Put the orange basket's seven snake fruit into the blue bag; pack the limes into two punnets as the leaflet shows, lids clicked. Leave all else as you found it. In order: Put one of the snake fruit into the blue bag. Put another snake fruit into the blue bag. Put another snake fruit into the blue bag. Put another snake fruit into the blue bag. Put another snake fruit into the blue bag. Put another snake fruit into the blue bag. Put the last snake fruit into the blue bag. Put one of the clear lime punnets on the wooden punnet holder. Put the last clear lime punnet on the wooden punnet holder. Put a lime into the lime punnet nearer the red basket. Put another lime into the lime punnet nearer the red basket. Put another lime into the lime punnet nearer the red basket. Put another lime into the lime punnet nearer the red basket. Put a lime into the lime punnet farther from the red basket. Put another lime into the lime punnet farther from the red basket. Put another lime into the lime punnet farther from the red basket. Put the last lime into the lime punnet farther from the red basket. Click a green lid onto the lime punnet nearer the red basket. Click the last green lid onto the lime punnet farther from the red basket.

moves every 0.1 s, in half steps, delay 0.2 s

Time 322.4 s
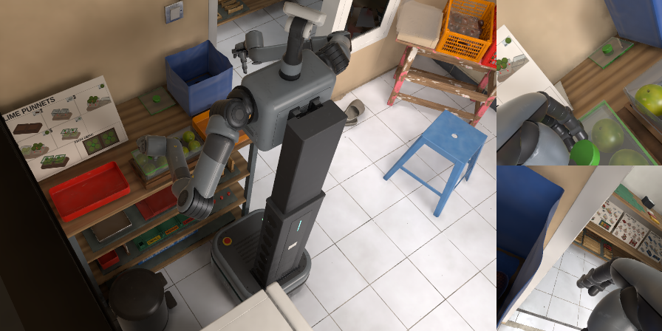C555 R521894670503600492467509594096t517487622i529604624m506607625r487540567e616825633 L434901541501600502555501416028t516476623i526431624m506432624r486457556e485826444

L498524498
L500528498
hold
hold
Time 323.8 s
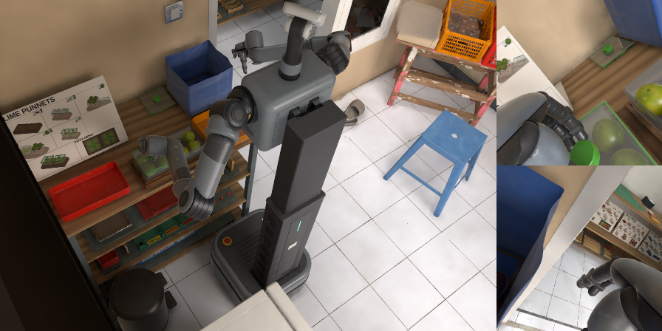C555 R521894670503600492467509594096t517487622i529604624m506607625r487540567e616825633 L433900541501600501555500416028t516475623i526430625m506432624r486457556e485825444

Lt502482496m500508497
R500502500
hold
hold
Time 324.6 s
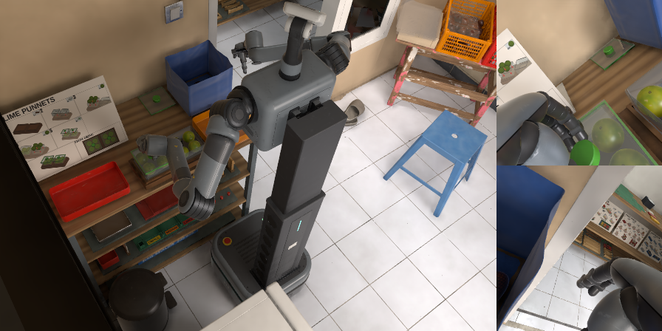C555 R521894670503600492467509594096t517487622i529604624m506607625r487540567e616825633 L433900540501600501555501416028t516475623i526430625m506432624r486457556e486825444

Lt500501500i500499500m500499500
Lt500501500i500499500m500499500
Lt500502500i500499500m500499500
Lt500502500i500498500m500498500
Lt500506500i500495500m500495500r500501502
Lm500494500r500501505
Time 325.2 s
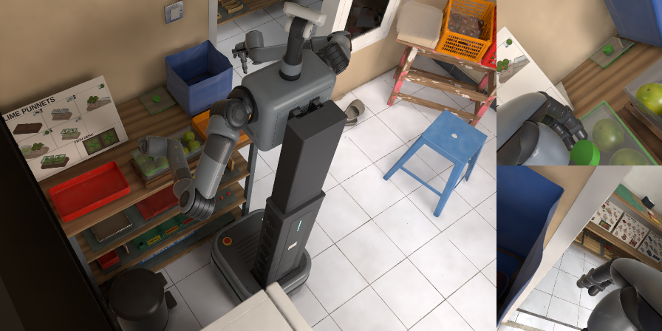C555 R521894670503600492467509594096t517487622i529604624m506607625r487540567e616825633 L433901540501600501555501416032t516477623i526428625m506429624r486457556e486826444

Lt501504500i500498500m500496500r500501505
Lr500501505
Lr500501505
Lr500501504
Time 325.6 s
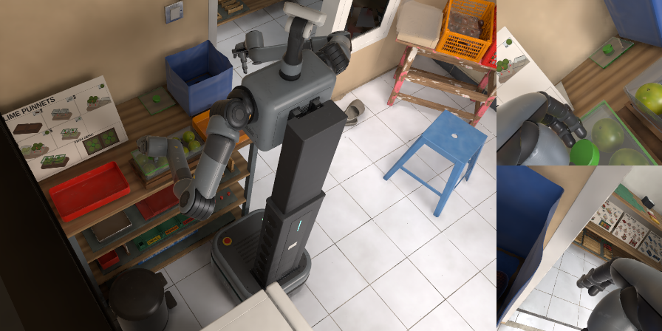C555 R521894670503600492467509594096t517487622i529604624m506607625r487540567e616825633 L433901540501600501555501416042t517482623i526424625m506424624r487458561e486826444

Lr500501503
hold
hold
Lr500500501
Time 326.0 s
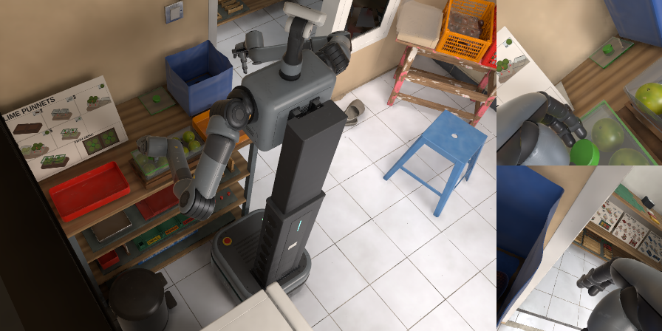C555 R521894670503600492467509594096t517487622i529604624m506607625r487540567e616825633 L433901540501600501555501416042t517483623i526424625m506424624r487460567e486826444

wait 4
L500480500t500504500i500496500m500496500
L500460506
L497456532e470492507
L494466562e455518529
L490482588
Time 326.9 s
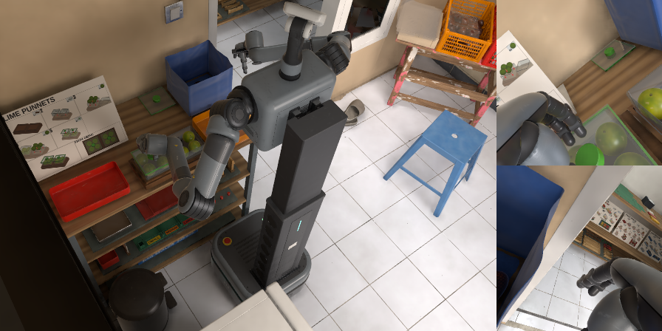C555 R521894670503600492467509594096t517487622i529604624m506607625r487540567e616825633 L433895542501600502555501416048t517486623i527421625m506420624r487460567e483824444

R498500502 L489498602
L489506608498498500500
L489508606
L491510606
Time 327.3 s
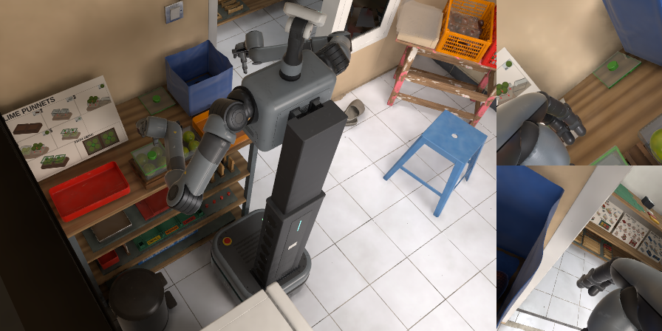C555 R521894670503600492467509594096t517487622i529604624m506607625r487540567e616825633 L431893561501600501555500417050t517486623i527420625m506420624r487460567e471835459

L491510606
L491512604502498500500
L489514604
L489516604500498502500
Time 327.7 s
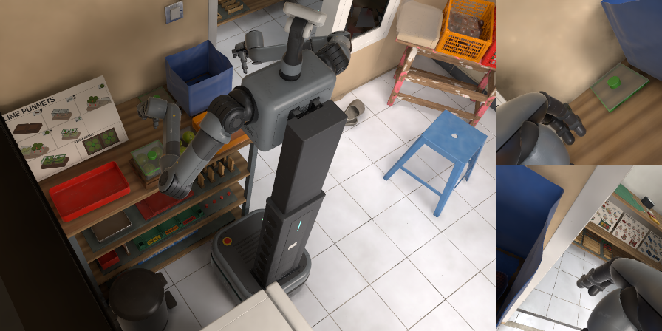C555 R521894670503600492467509594096t517487622i529604624m506607625r487540567e616825633 L428895585501600500556500417050t517486623i527420625m506420624r487460567e464846481

L491518604
L491520604
L491520602
L491522600502498500500
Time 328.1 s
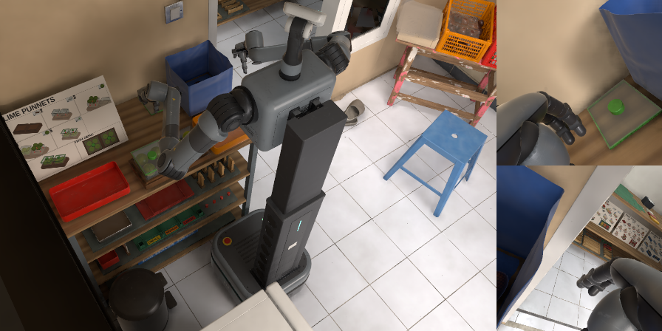C555 R521894670503600492467509594096t517487622i529604624m506607625r487540567e616825633 L426899608500600500557499418050t517486623i527420625m506420624r487460567e461850504

L490526590
L492526566500498502500
L495522540
L498514518
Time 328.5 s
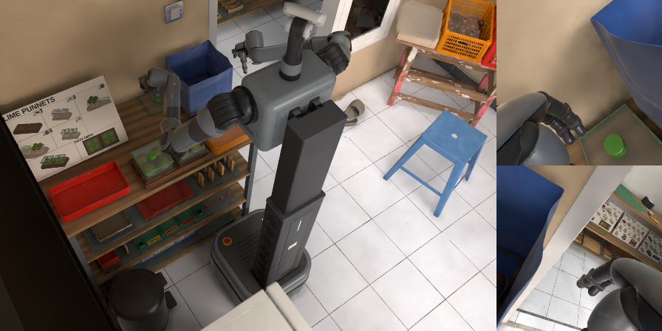C555 R521894670503600492467509594096t517487622i529604624m506607625r487540567e616825633 L424904629501600500558499418050t517486623i527420625m506420624r487460567e462848525

hold
hold
hold
hold
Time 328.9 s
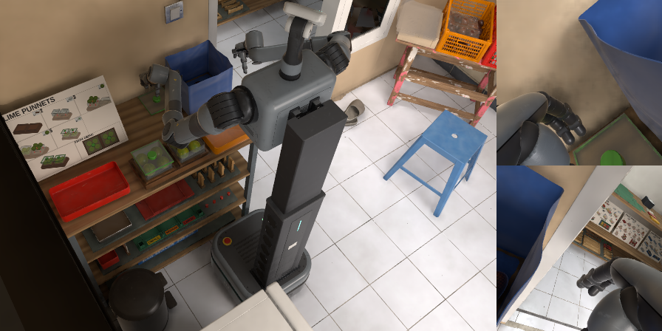C555 R521894670503600492467509594096t517487622i529604624m506607625r487540567e616825633 L423907633500600499558500419050t517486623i527420625m506420624r487460567e463848528

hold
hold
hold
L500502500
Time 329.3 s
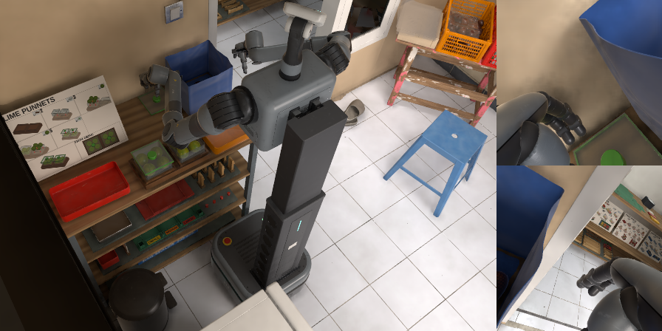C555 R521894670503600492467509594096t517487622i529604624m506607625r487540567e616825633 L423907633500600500558500419050t517486623i527420625m506420624r487460567e463848528

L504518504
L510538510
L510554512
L510560512
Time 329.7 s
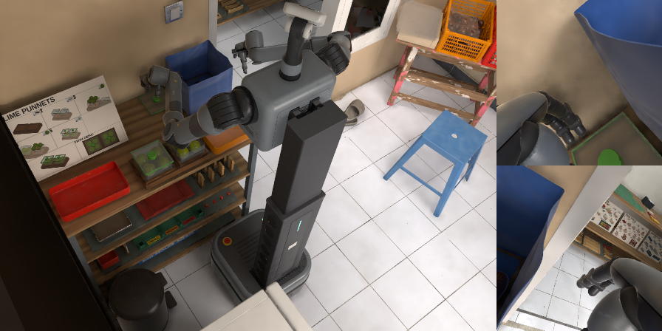C555 R521894670503600492467509594096t517487622i529604624m506607625r487540567e616825633 L424911634500600500558500419050t517486623i527420625m506420624r487460567e464849530

L506552506
L502536500
L500516498
L500504498
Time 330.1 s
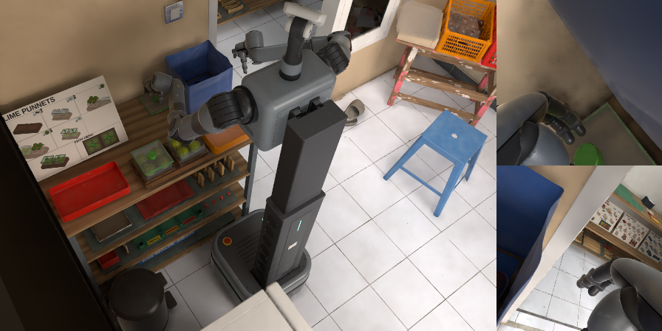C555 R521894670503600492467509594096t517487622i529604624m506607625r487540567e616825633 L426922635500600499558499419050t517486623i527420625m506420624r487460567e468849534

hold
Lt500496500i500503500m500503500
Lt500491500i499508500m500508500
Lt500488500i499512500m500512500
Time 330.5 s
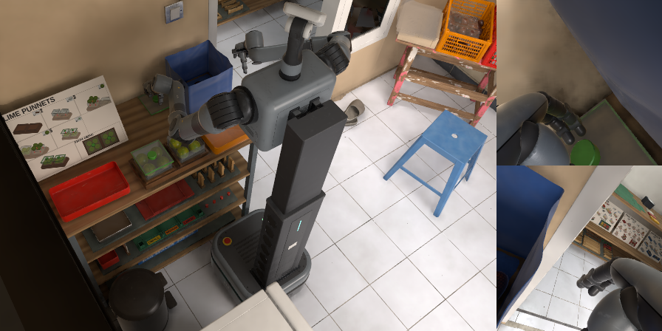C555 R521894670503600492467509594096t517487622i529604624m506607625r487540567e616825633 L426923635500600500558500419049t517486623i527421625m506420624r487460567e468849534

L500500500t500489500i499512500m500512500
Lt500492500i499505500m500505500
Lt500501500i500502500m500500499
Lt501494498i500505498m500503498r500500499
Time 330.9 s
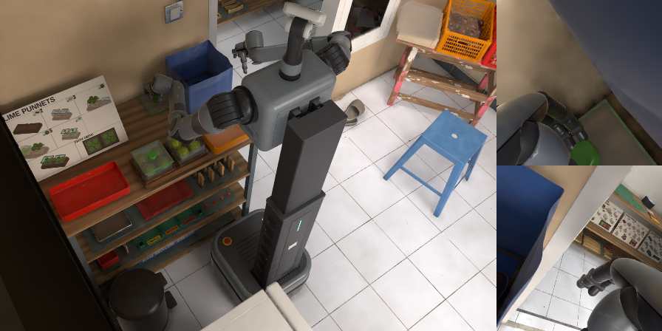C555 R521894670503600492467509594096t517487622i529604624m506607625r487540567e616825633 L426923635500600500558500419030t516477624i526430625m506431625r487460567e468849534

Lt502486496i499509497m500507497r500500497
Lt502481495i499510497m500508497
Lm500507498r500500497
Lt502481495i499510498m500508498r500500497
Lr500500497
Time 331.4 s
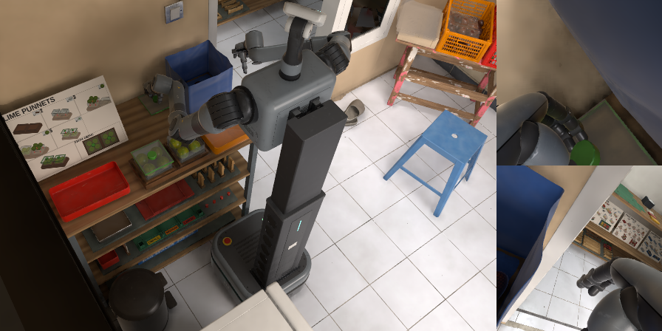C555 R521894670503600492467509594096t517487622i529604624m506607625r487540567e616825633 L426923635500600500558500419028t517476623i526431624m506432624r487460564e468849534

Li499511498r500500497
hold
Lt501488498i499508498m500505499r500500497
hold
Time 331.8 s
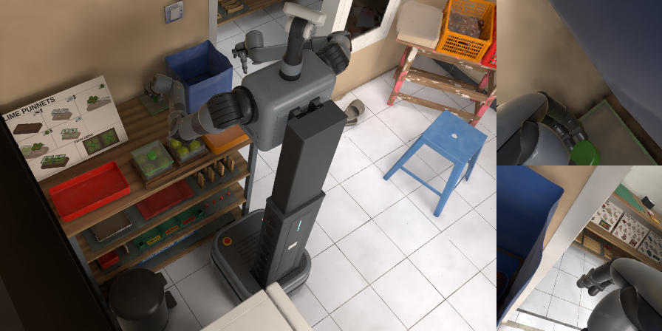C555 R521894670503600492467509594096t517487622i529604624m506607625r487540567e616825633 L426923635500600500558500419028t517476623i526431625m506432624r487460560e468849534

Lr500499498
L500492500t502486497
L500472500
L504452490r500499499e481500468
L515434470
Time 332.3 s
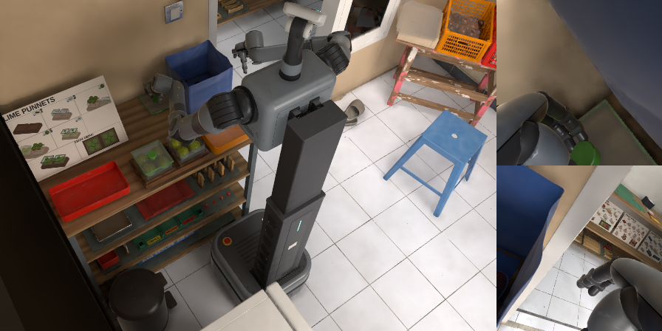C555 R521894670503600492467509594096t517487622i529604624m506607625r487540567e616825633 L426921635500600500558500419028t516477623i525431625m506432624r487459558e468849533

L527428445t502485496i499508498r500499499
L534436427500500498500t502483496i499509498m500506498
L542450415t502481495i499510497m500507497
L546460409i499511497
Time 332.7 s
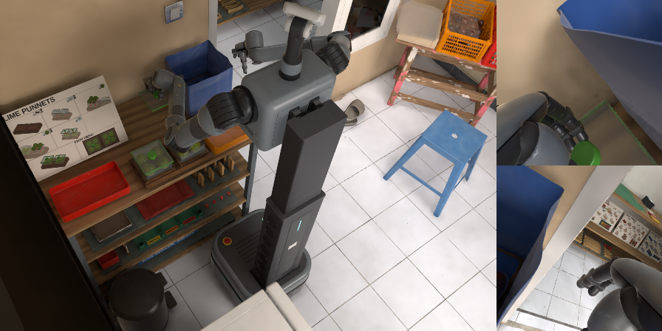C555 R521894670503600491467509594096t517487622i529604624m506607625r487540567e616825633 L430907627500600500558500419028t517476623i526431625m506432624r486458557e464852517

L546466407500502498500
L548474407
L548478405e518490404
L548480403
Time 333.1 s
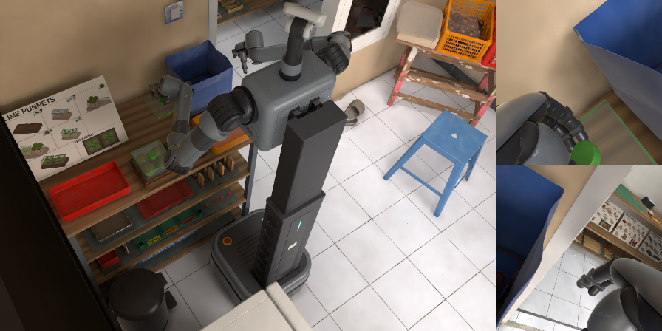C555 R521894670503600491467509594096t517487622i529604624m506607625r487540567e616825633 L440898607500600501558501418028t517476623i526431625m506433624r486457557e468853495

L548484401
L548488401
L548490403500500498500
L548496407
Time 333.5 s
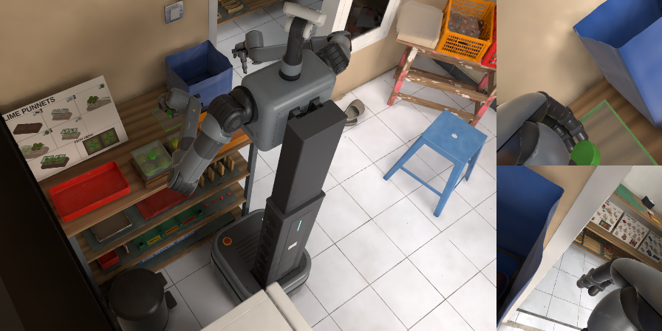C555 R521894670503600492467509594096t517487622i529604624m506607625r487540567e616825633 L450894586500600501557501418028t517476623i526431625m506433624r486457557e475849474

L540502419
L530510439
L517514464
L508510486
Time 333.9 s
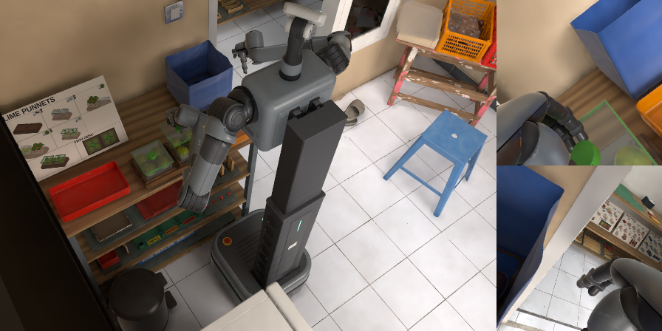C555 R521894670503600492467509594096t517487622i529604624m506607625r487540567e616825633 L460893567501600501557501418028t517476623i526431625m506433624r486457557e485841456

hold
hold
hold
hold
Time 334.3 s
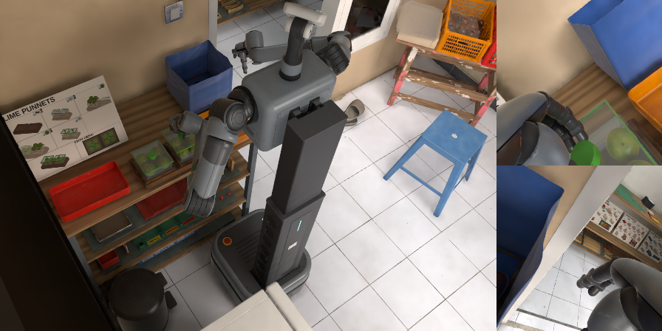C555 R521894670503600492467509594096t517487622i529604624m506607625r487540567e616825633 L462895564501600501557500418028t517476623i526431625m506433624r486457557e486840455

hold
hold
L500508498498500494500
L502518498498500490500
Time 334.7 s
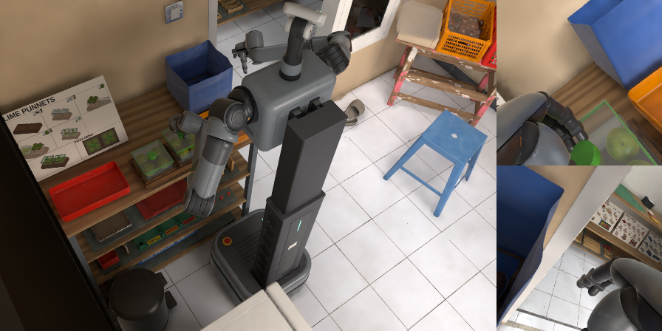C555 R521894670503600492467509594096t517487622i529604624m506607625r487540567e616825633 L462895564501600501557500418028t517476623i526431625m506433624r486457557e486840455

L504520498498500490500e488496502
L508516498498500490500
L514510496
L520504495
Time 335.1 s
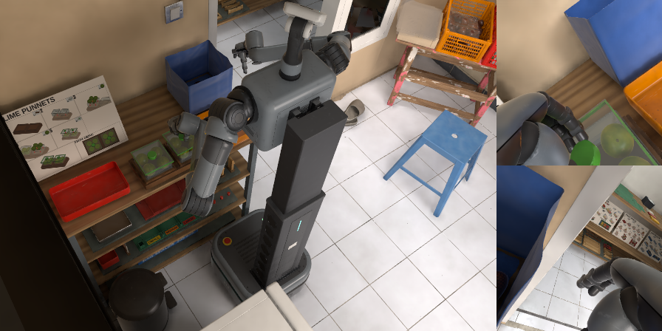C555 R521894670503600492467509594096t517487622i529604624m506607625r487540567e616825633 L463898564508600499557495418028t517476623i526431625m506433624r486457557e484840455

L516504498500500504500
L508506498500502506500
L506506498502500506500
L504506498502500508500
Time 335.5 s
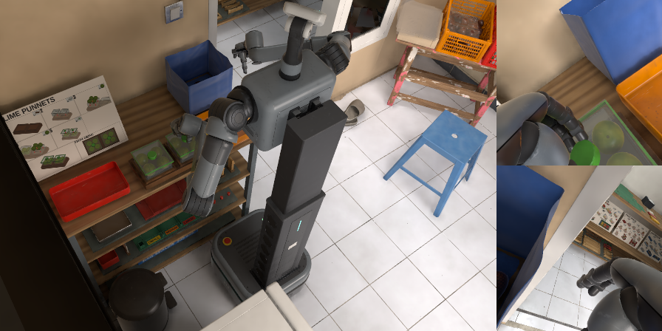C555 R521894670503600492467509594096t517487622i529604624m506607625r487540567e616825633 L465900563507600499557495418028t516476623i526431625m506432624r486457557e486840455

L502508498500500508500
L500510500500500506500
L500512500
L500516498
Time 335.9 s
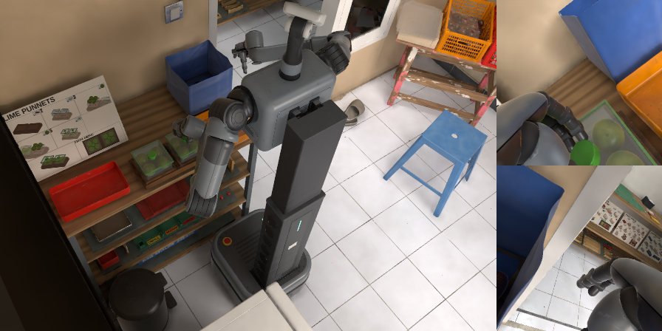C555 R521894670503600492467509594096t517487622i529604624m506607625r487540567e616825633 L465901563502600500557499418028t516476623i526431625m506432624r486457557e489841455

L500522498
L498526498
hold
hold
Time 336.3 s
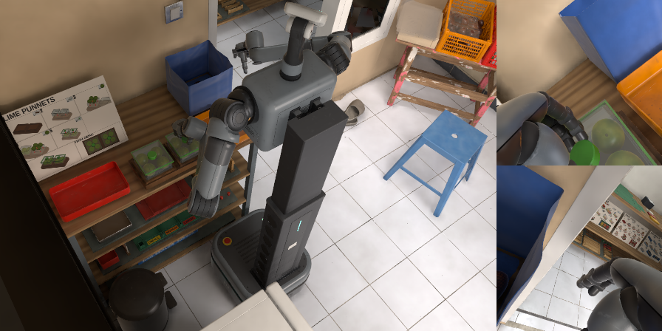C555 R521894670503600492467509594096t517487622i529604624m506607625r487540567e616825633 L465901563501600501557501418027t516476623i526431624m506432624r486457557e489841455

hold
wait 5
L500514498
L500504496
L500494498
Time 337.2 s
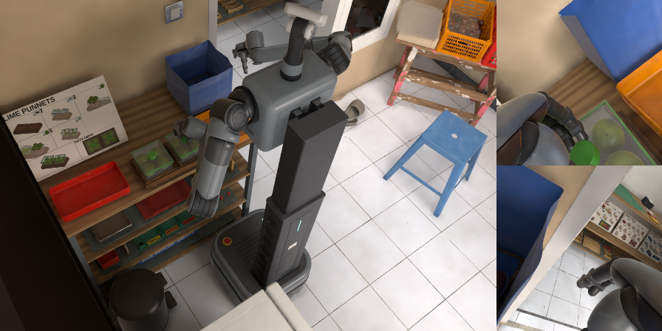C555 R521894670503600492467509594096t517487622i529604624m506607625r487540567e616825633 L465901563501600501557500418027t516476623i526431624m506433623r486457557e489841455

L500486498
L500486498
L502490498
R500500498
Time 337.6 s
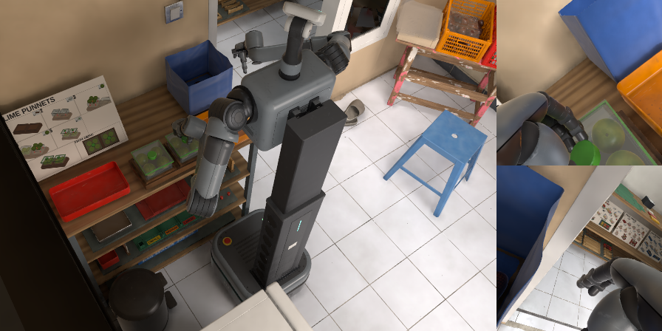C555 R521894670503600491467509594096t517487622i529604624m506607625r487540567e616825633 L465900563501600500557499418028t516476623i526431625m506432624r486457557e489841455

hold
hold
R502500500 L500498500
Lm500508498
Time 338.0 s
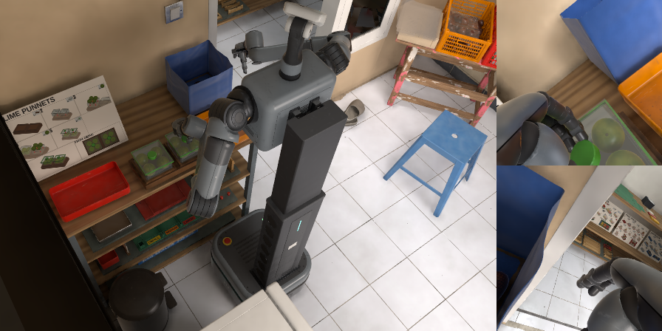C555 R521894670503600492467509594096t517487622i529604624m506607625r487540567e616825633 L465899563501600500557500418028t516476623i526431625m506432624r486457557e489841454

L500500500
L500508500
L502512500t501489498i499507499m500505499
Lt500498500i500501500m500501500
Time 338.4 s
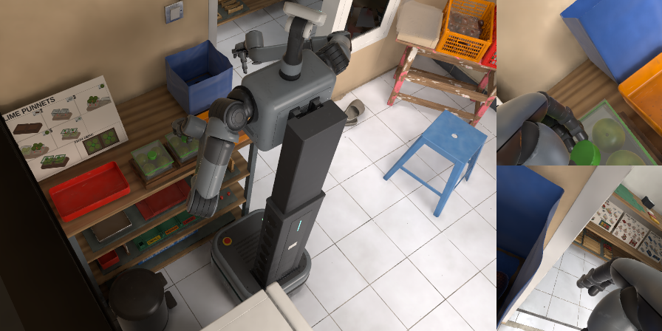C555 R521894670503600492467509594096t517487622i529604624m506607625r487540567e616825633 L465900563501600500557500418028t516476623i526431625m506432624r486457557e489841455

Lt500501500i500499500m500499500
Lt500501500i500499500m500498500
Lt500502500i500498500m500498500
Lt500502500i500498500m500498500
Lt500505500i500495500m500494500r500501503
Lt500504500r500502506
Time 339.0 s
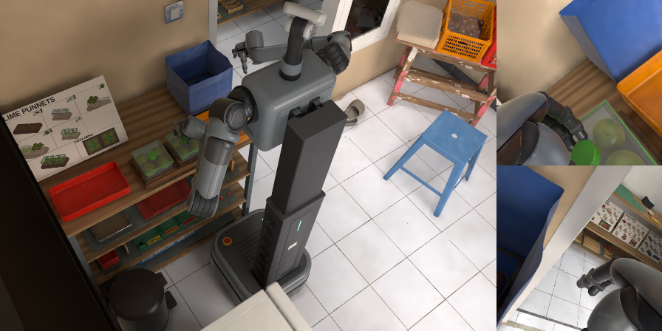C555 R521894670503600492467509594096t517487622i529604624m506607625r487540567e616825633 L465901563501600500557500418033t516478623i526428625m506430625r486457557e490841455

Lr500502507
Lr500501506
Lr500500504
Lt501500500r500500503
